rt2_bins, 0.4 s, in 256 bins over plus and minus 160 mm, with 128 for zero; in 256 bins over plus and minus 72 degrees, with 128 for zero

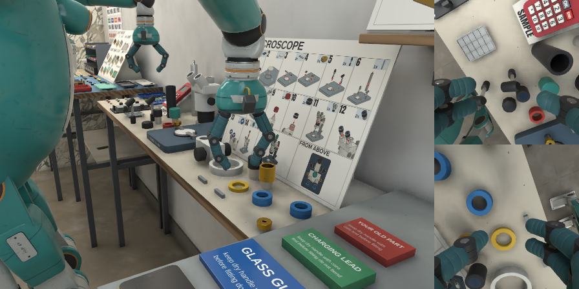R 365 -393 80, -1 0 -100, -93 36 0, 38, tips 0 -28 146, 12 27 147, -12 27 147. L 428 295 172, 0 0 -100, 86 -51 0, 57, tips 0 38 136, 12 -37 137, -12 -37 137. Base. Camera 34 -898 305, 46 83 -31, 87 -49 0

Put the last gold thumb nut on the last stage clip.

0 118 58 116 128 129 142 178 128 128 128 128 128 128 128 128 128 128 128 128 128 128 128 138 128 128 128 128 128 128 128 128 128 128 128 128
